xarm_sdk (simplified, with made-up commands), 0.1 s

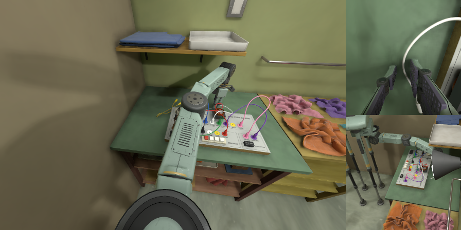R 796 -415 20, 0 1 -100, -99 17 0, 26. Base. Camera 237 -15 514, 72 -13 -69, -18 -98 0
arm.set_servo_cartesian([795.7, -415.1, 19.7, 179.7, 0.2, -99.9])
arm.set_gripper_position(186)
base.move(0.0, 0.0, 0.0)

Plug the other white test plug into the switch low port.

arm.set_servo_cartesian([810.5, -414.8, 19.9, 180.2, 0.2, -98.9])
base.move(0.0, -0.2, 0.0)
